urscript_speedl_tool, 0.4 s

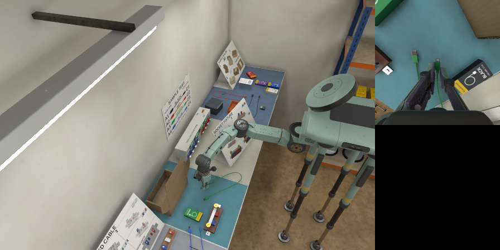R -8 1465 935, 0 100 0, -47 0 89, 11. Base. Camera 1517, -6 70 71, 100 8 0

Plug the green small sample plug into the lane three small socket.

speedl(in_tool([-0.076, -0.006, -0.196, -0.01, 0.00, 0.04]), a=5)
rq_move(254)
set_base([0.000, 0.000, 0.000])
